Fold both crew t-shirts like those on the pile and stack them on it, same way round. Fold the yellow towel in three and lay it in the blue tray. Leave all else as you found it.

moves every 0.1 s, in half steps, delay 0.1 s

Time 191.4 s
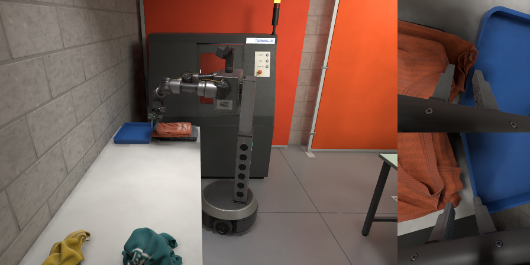C523 R409710817486599500401486500030e475619834 L409710765487599500401487500030e444609719

hold
R510490500500500498530 L509490496500500498530
R520476500499500496500 L521476494
R533460500499500494500 L535460489499500496500e500462480
R545450500499500494500 L544450488499500494500e501456475
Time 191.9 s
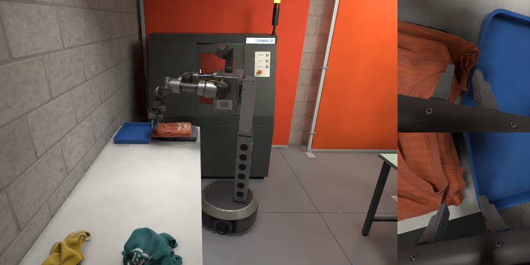C523 R411707817488599500401488500055e475617836 L411707764488599500401488500030e444608717

R553442498500500492500 L552442484500500492500e503452471
R555438500500500490500 L556438485500498490500e504454467
R557436500500500490500e510452541 L556436483500498490500e506452466
R557436500500500490500 L556438483500500490500e508452466
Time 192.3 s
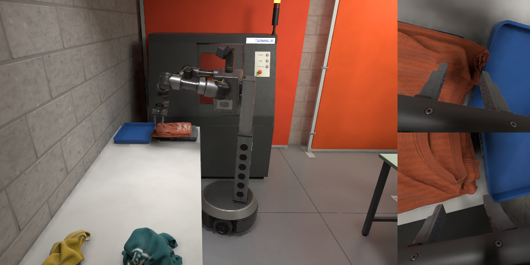C523 R421697817493600500400493500060e476607844 L421696761492600500400492499058e445599711

R555440500500500490500 L554440484500500490500
R551444501500500490500 L550444486500500492500
R542454498499500492500e512458518 L543454488499500492500
R531466500499500494500e510460510 L531468490499500494500
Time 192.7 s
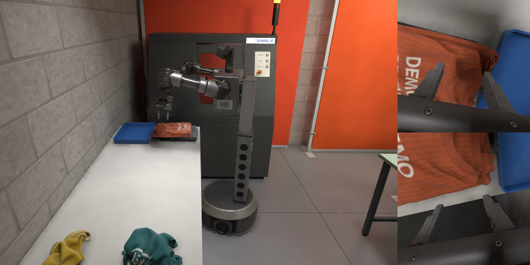C523 R431685817498600500400498500060e478598852 L431685758498600500400498499060e446590705

R516480501 L517482495
R506492501
hold
hold
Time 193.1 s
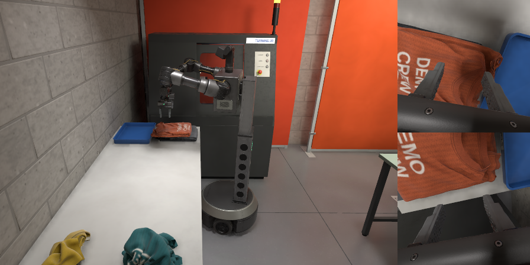C523 R434682817500600499400500500060e480593853 L434682757500600500400500499060e447587703

hold
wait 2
R500500498
hold
hold
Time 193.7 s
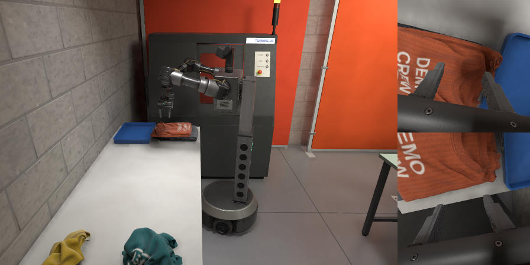C523 R433682817500600499400500500060e480593853 L434682757500600499400500499060e447587703

hold
R496506501500500500480 L496508503500500500478
R490516500 L489516506
R482530499500500502500 L479530510
R476538500 L474540511
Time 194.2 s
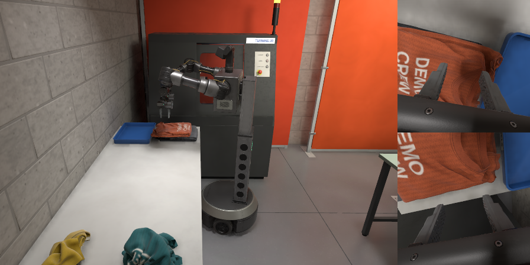C523 R433683817500600499400500500051e479594852 L433683758500600499400500499044e447588704

R474544501501500504500 L472548513
R473548499 L472550513
R475550499501500504500 L472552513
R478552500501500504500 L476554513
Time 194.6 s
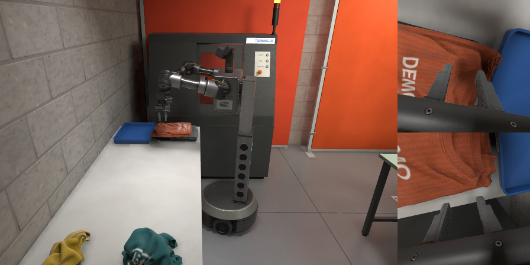C523 R428691817498600500400498500040e477600849 L428692760500600499400500499038e445595708

R480552500 L478554510502500500500
R482554501501500504500 L479556510e496538521
R484554501 L481556510e497534519
R488556500501500504500 L485556509
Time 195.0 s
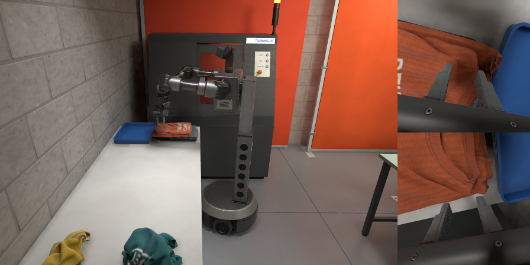C523 R424701817497600500400497500040e476607845 L423702762501600500400501499038e444603713

R492558500 L489556508
R492554500 L491556506
R494556499 L493556505500500502500
R496552499 L493552505
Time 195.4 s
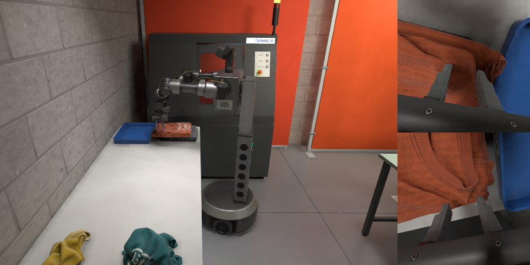C523 R422712817495600500400495500040e475616842 L421713764501600500400501499038e444611717

R496542501 L494542503
R498532500 L496532503
R500518500 L500518502
hold
